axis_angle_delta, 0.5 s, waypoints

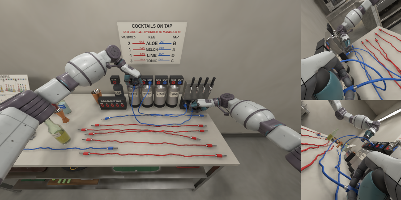R 785 -332 40, 21 53 -82, 0 84 54, 1, tips 24 41 134, 27 70 136, 9 55 80. L 810 110 237, 0 0 -100, -1 100 0, 1, tips 24 -42 133, 27 -71 136, 9 -55 79. Base. Head 0 38. Camera 195 0 609, 79 0 -61, 0 -100 0

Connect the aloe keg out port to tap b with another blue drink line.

right position: 1.2 0.4 -0.6; rotation: -0.35 -0.66 0.66 1.5; gripper: 0.1; thumb: 0.3 1.9 -1.0; index: 0.4 -1.8 -1.2; middle: 0.0 0.0 0.1
left position: 1.0 0.2 0.4; rotation: 0.00 0.01 1.00 3.3; gripper: 0.0; thumb: 0.3 -1.9 -1.0; index: 0.4 1.8 -1.1; middle: 0.0 0.0 0.0
base: 0.0 0.0 0.0
